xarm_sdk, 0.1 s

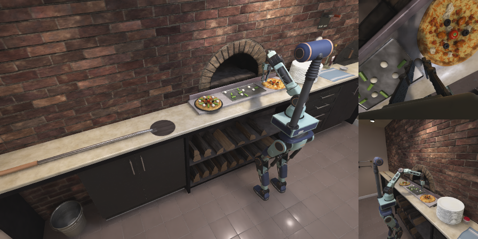R 559 -142 90, 1 0 -100, -33 -94 0, 26. Base. Camera -863 1353 1030, 75 -28 -60, -38 -92 -5
arm.set_servo_cartesian([559.0, -142.1, 89.5, -179.9, -0.8, -19.5])
arm.set_gripper_position(163)
base.move(0.0, 0.0, 0.0)

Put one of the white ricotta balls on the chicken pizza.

arm.set_servo_cartesian([585.0, -185.8, 88.2, -179.6, -2.0, -19.5])
arm.set_gripper_position(153)
base.move(-0.1, 0.0, 0.0)
